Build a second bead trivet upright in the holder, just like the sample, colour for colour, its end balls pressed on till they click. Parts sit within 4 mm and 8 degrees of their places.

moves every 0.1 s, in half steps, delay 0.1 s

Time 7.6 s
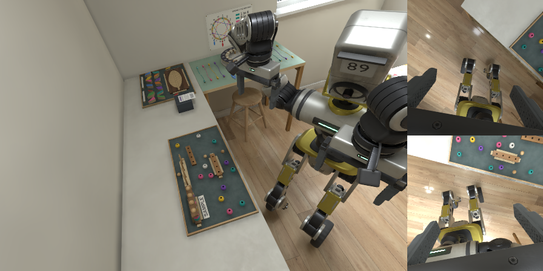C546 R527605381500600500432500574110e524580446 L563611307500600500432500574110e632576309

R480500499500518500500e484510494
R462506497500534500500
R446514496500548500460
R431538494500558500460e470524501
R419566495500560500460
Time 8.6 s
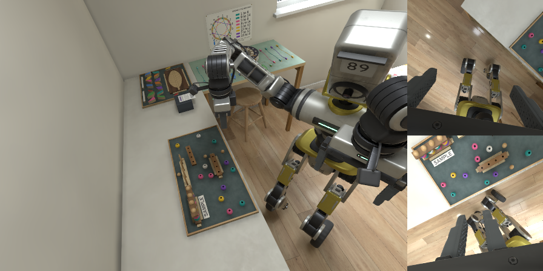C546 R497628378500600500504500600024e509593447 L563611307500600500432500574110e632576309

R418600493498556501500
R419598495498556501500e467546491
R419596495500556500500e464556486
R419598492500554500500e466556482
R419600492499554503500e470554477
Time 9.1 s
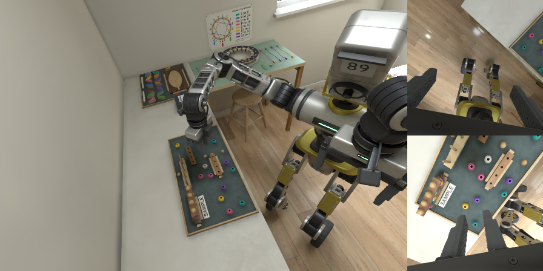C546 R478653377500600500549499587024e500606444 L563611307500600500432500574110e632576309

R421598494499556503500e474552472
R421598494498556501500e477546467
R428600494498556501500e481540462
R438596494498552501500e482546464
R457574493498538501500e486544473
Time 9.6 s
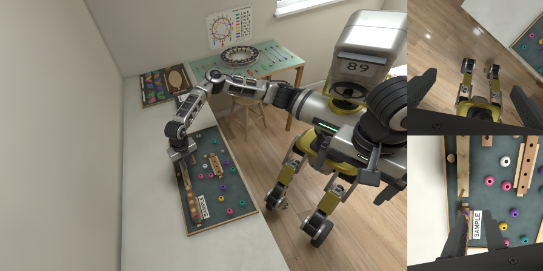C546 R455682376501600500588499547024e493619436 L563610307500600500432500574110e632576309

R473548496498524501500
R488522496499512503500
hold
hold
hold
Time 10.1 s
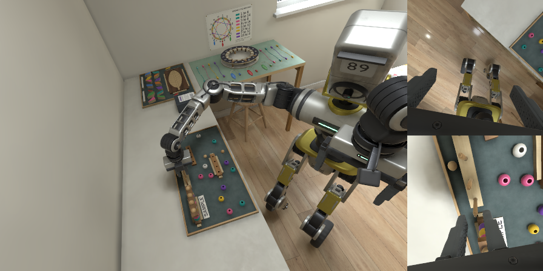C546 R448694375500600500596500527024e491626432 L563611307500600500432500574110e632576309

hold
R501518497
R502538496
R501546497
R500542500
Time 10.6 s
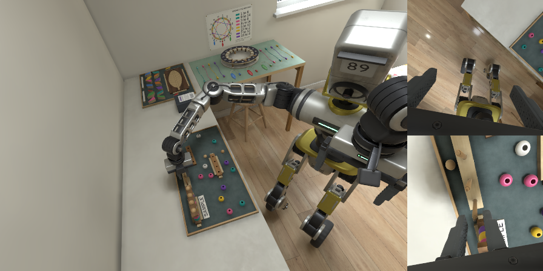C546 R448699375500600500596500527024e491627431 L563611307500600500432500574110e632576309

R500530500
R500518500
R500508500
hold
hold
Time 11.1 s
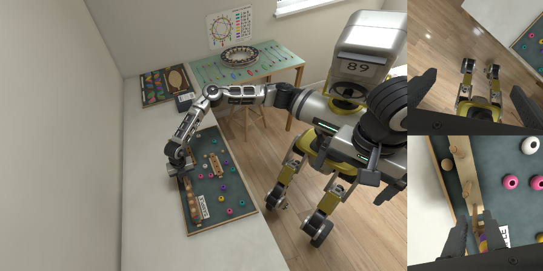C546 R448705375500600500596500528024e490631430 L563611307500600500432500574110e632576309

R500500500500500500476
hold
hold
hold
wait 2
R500486500
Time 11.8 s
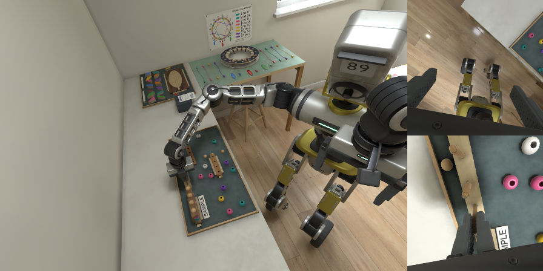C546 R448705375500600500596500527007e490631430 L563611307500600500432500574110e632576309

R500468500
R500446500
R504436502
R519450506
R536474514
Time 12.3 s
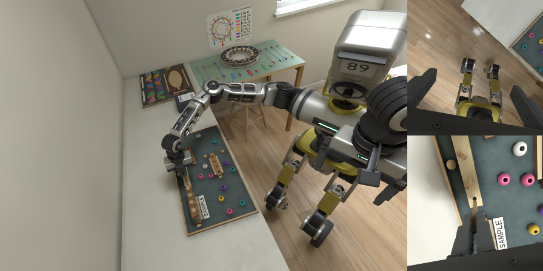C546 R449694375499600500596501527007e491627432 L563611307500600500432500574110e632576309

R563490525
R586498534
R599500539e518492572
R605502540e520502571
R601508538e518522565
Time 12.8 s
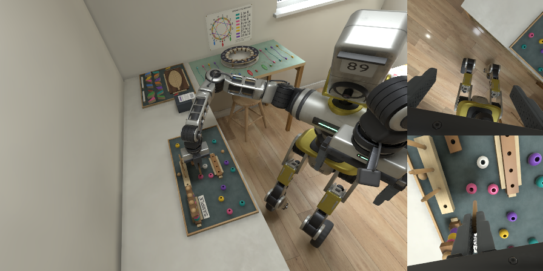C546 R469691383499600500596501528007e494624447 L563610307500600500432500574110e632576309

R587514535e516530555
R563522525e510524532
R539526515e505514518
R519518506e502506506
R507508503e501500502
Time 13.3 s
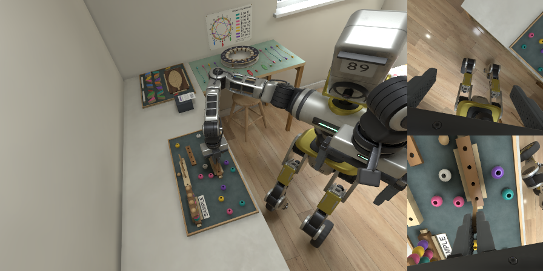C546 R486696389499600500596501528007e497629459 L563610307500600500432500574110e632576309

hold
hold
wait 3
R500502500
R499506498
R499512498
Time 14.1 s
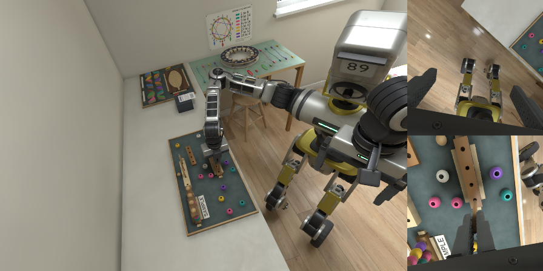C546 R487697389500600500596500528007e497629460 L563611307500600500432500574110e632576309

R500512500
R500512500
R500512500
R500512500
R500512500
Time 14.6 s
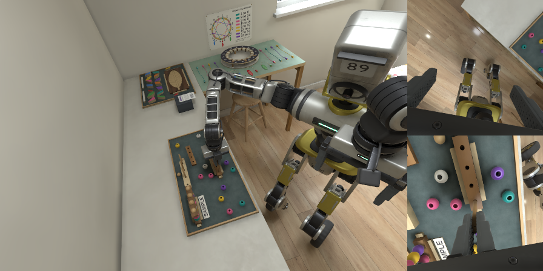C546 R487700389500600500596500528007e497630459 L563611307500600500432500574110e632576309

R500512500
R500510500
R500510500
R500512500
R500510500
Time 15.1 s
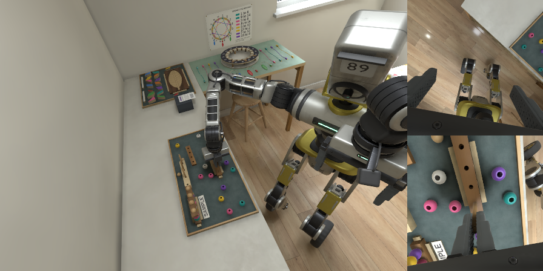C546 R487703389500600500596500528007e497631459 L563611307500600500432500574110e632576309

hold
hold
R500502500499500498517
hold
hold
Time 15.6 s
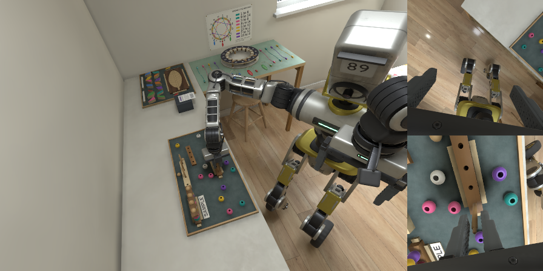C546 R487704389500600500596500528024e497631458 L563611307500600500432500574110e632576309

hold
hold
hold
R500484500
R500466500
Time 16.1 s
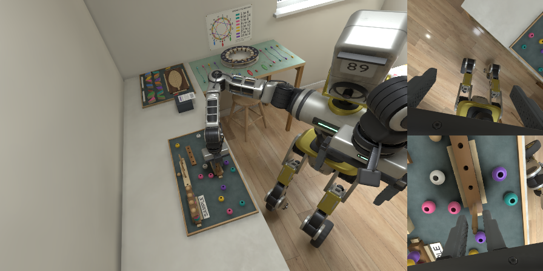C546 R487704389500600500596500527024e497631458 L563611307500600500432500574110e632576309

R500442500
R497430499
R482442498
R463466496
R435486493e493486478
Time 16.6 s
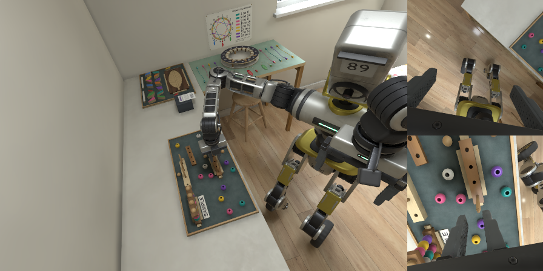C546 R486691389500600499596500527024e498629460 L563610307500600500432500574110e632576309

R409496491e488484465
R393500488
R386502488
R391508489
R404514490
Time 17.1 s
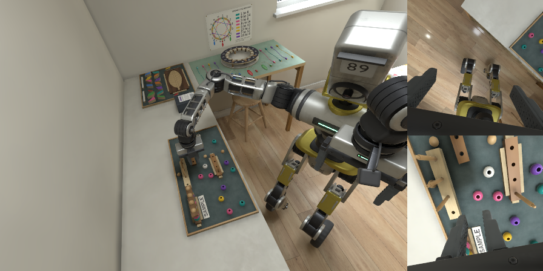C546 R459689386501600500596499527024e494626450 L563611307500600500432500573110e632576309

R429522492
R456528496
R479520497
hold
hold
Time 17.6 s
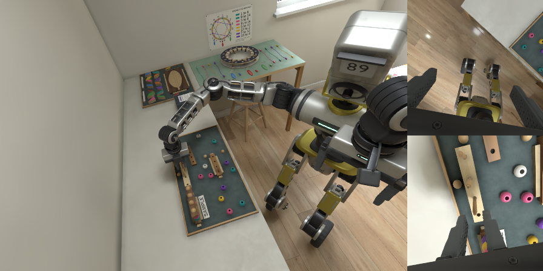C546 R445694385501600500596499528024e491628440 L563611307500600500432500574110e632576309

hold
hold
R498520501
R500540500
R500548500
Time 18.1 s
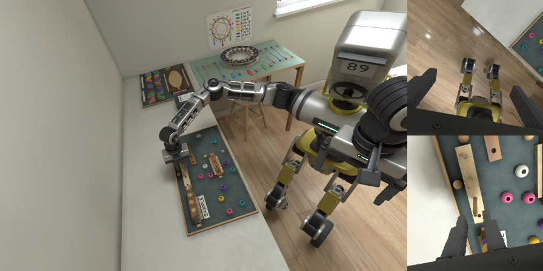C546 R445695385500600500596500527024e491629440 L563610307500600500432500574110e632576309

R500542500
R500530500
R502520499
hold
hold
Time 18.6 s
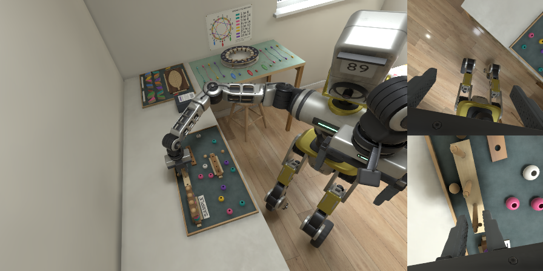C546 R445705385500600500596500527024e491633439 L563611307500600500432500574110e632576309

hold
R500500500501500502476
hold
R498500501500500500500
hold
R500500500
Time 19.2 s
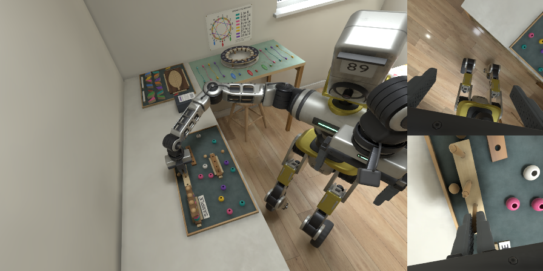C546 R445705385500600500596500527007e491633438 L563611307500600500432500574110e632576309

hold
hold
R500486500
R500468500
R501448502e503474505
R504438502
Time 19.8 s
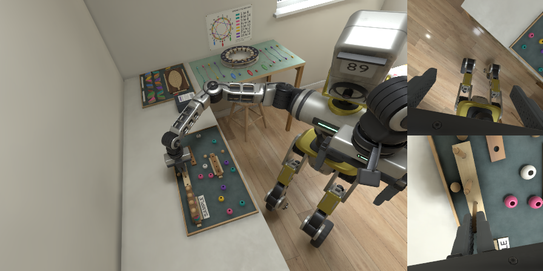C546 R445701385500600500596500527007e491632439 L563611307500600500432500574110e632576309

R519450506
R537472511
R562490520
R587498528
R602500532
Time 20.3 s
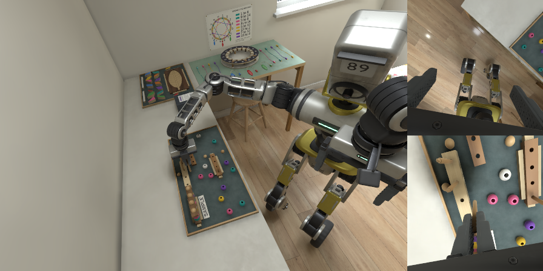C546 R456692388499600500596501527007e493627447 L563611307500600500432500574110e632576309

R607500533
R602506532
R590514528
R565524521
R541526513
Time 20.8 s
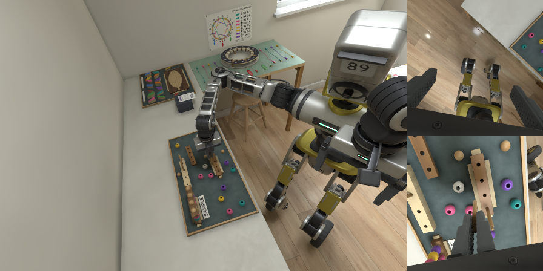C546 R481693396499600500596501528007e500631465 L563611307500600500432500574110e632576309

R519518506
hold
hold
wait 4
R499502498
R501508497
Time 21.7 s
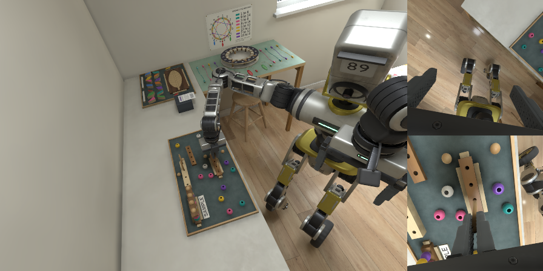C546 R485696398500600500596500527007e501633467 L563611307500600500432500574110e632576309

R499512498
R500512500
R500512500
R500512500e498494494
R500512500
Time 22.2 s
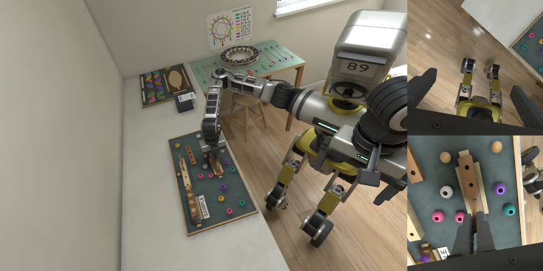C546 R485699397500600500596500527007e501634467 L563611307500600500432500574110e632576309

R500510500500502500500
R500512500
R500514500
R500512500e499512503
R500510500
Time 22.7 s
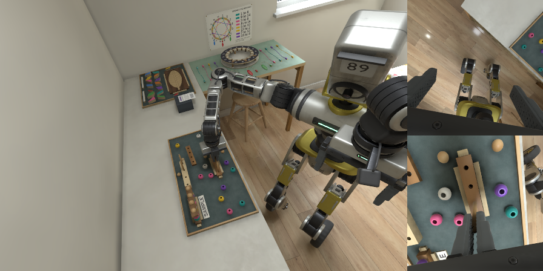C546 R485702397500600500596500527007e500633466 L563611307500600500432500574110e632576309

R500510500
R500506500
hold
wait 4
R501502502
hold
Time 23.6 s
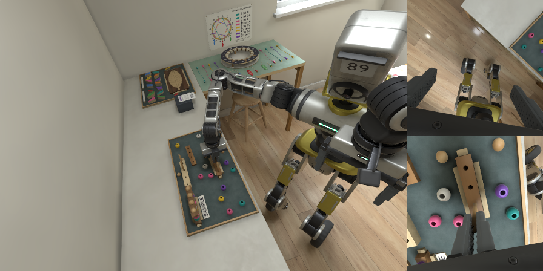C546 R485704397500600500596500527007e500635466 L563611307500600500432500574110e632576309

hold
R500502500500500500517
hold
hold
R500500500
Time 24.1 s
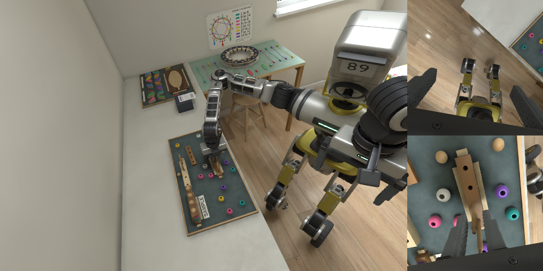C546 R485704397500600500596500527024e500635466 L563611307500600500432500574110e632576309

hold
hold
hold
hold
R500484500
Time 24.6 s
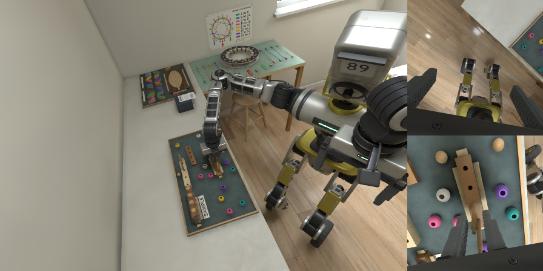C546 R485704397500600500596500527024e500635466 L563611307500600500432500574110e632576309

R500466500
R500444500
R496430501
R483442500502498499500
R463466499
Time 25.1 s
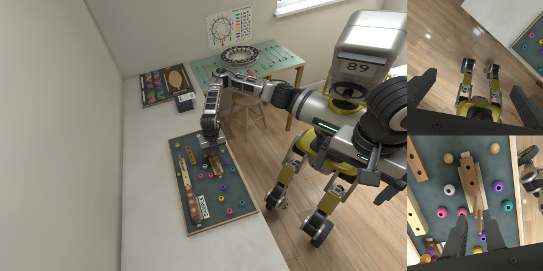C546 R484692397500600500596501527024e501634468 L563611307500600500432500574110e632576309

R432486496
R406496497
R390500495e480482456
R386502496e478484450
R390506495e478486443
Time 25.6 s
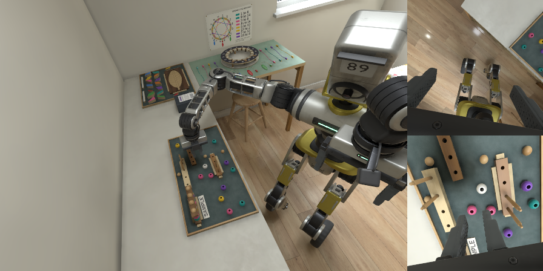C546 R462689396501600500596499527024e498630460 L563611307500600500432500573110e632576309

R401516497
R426522497
R453526498
R478520500
hold
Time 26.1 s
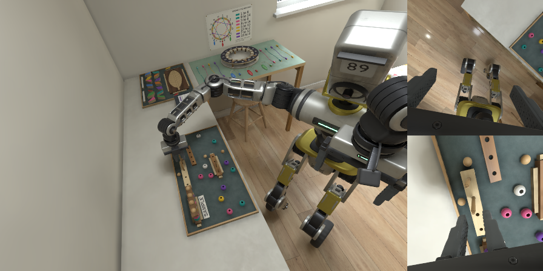C546 R442693396501600500596499527024e493630447 L563611307500600500432500574110e632576309

hold
hold
hold
R500520500
R500538500
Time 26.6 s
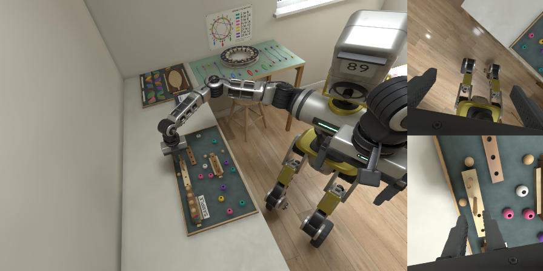C546 R442694396500600500596500527024e493630447 L563611307500600500432500574110e632576309

R500546500
R500542500
R500532500
R500520500
hold
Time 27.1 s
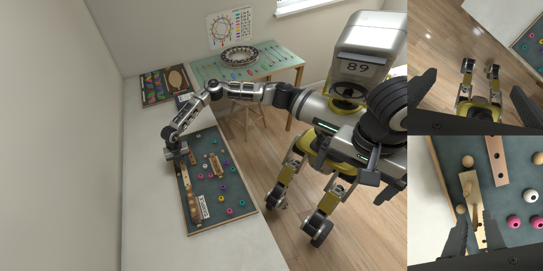C546 R442704396500600500596500527024e492633446 L563611307500600500432500574110e632576309

hold
R500500500500500500476
hold
hold
hold
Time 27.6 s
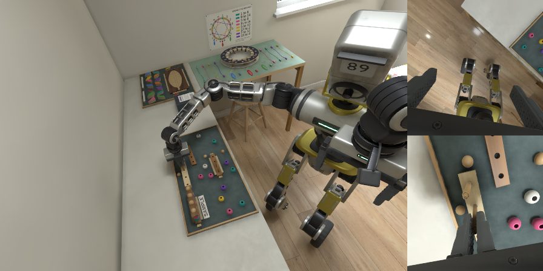C546 R442705396500600500596500527007e492634446 L563611307500600500432500574110e632576309

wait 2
R499486498
R500468500
R500446500
R506438501
R519452504
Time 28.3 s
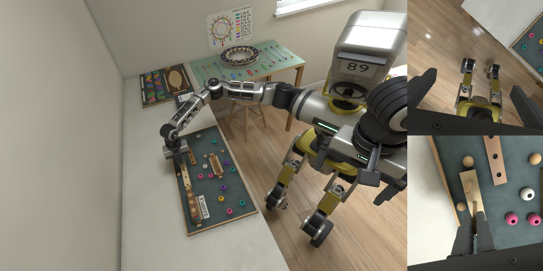C546 R442701396500600500596500527007e492632446 L563611307500600500432500574110e632576309

R538474510
R565490517
R588496522
R603500527
R607502526
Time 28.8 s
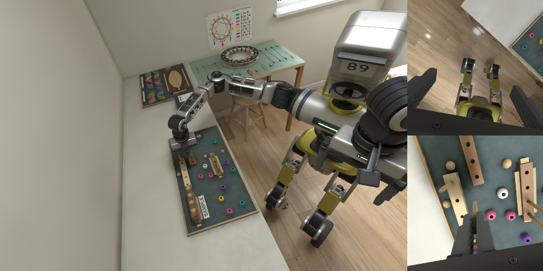C546 R456692399500600500596500527007e497631458 L563611307500600500432500574110e632576309

R602508525
R592514522
R567522517
R541526511
R521520505
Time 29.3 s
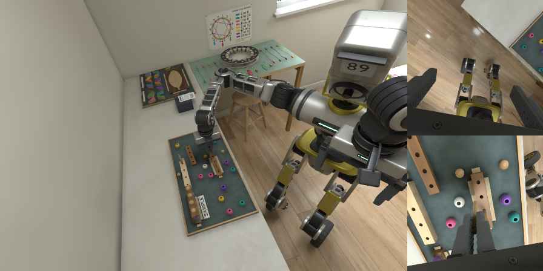C546 R479693405499600500596501528007e505637473 L563611307500600500432500574110e632576309

hold
hold
hold
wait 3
R499502498
R497506499
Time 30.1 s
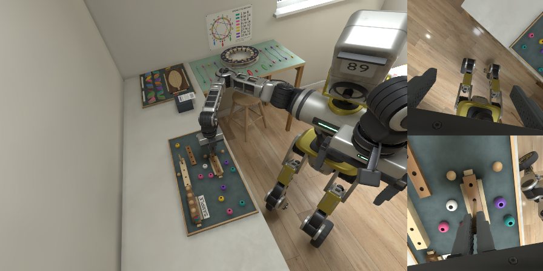C546 R483697406500600500596500527007e505638474 L563611307500600500432500574110e632576309

R498510501
R501512502
R501512502
R500512500
R500512500498502501500
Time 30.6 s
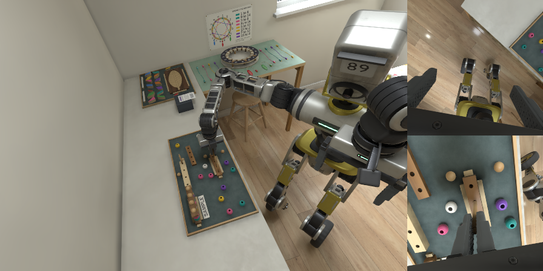C546 R482699406500600500596500527007e505638474 L563611307500600500432500574110e632576309

R500512500
R500512500500500500500
R500512500
R500512500
R500512500
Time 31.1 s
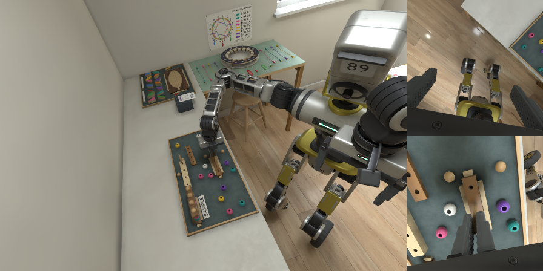C546 R482703406500600500596500527007e505638474 L563611307500600500432500574110e632576309

R500510500
hold
hold
R500502500500500500517
hold
hold
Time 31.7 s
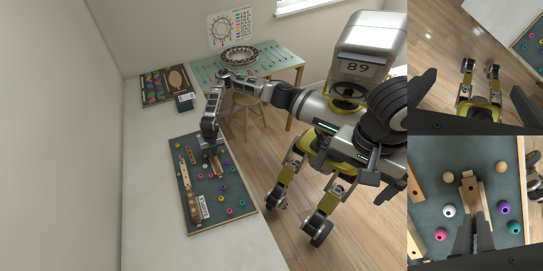C546 R482704406500600500596500527012e505638473 L563611307500600500432500574110e632576309

hold
hold
hold
hold
R500484500
